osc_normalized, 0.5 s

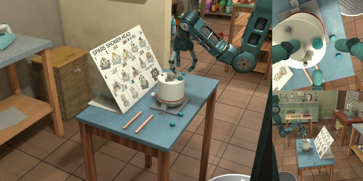R 337 -190 206, 0 0 -100, 0 100 0, 60, tips 0 -38 153, 33 19 152, -33 19 153. Base. Camera 725 985 766, -13 -87 -48, -99 17 -2

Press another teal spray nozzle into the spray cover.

[-0.003, 0.003, 0.104, 0.000, 0.000, 0.000, 0.18, 0.000, 0.000, 0.000, 0.000, 0.000, 0.000, 0.000, 0.000, 0.000, 0.000, 0.000, 0.000]
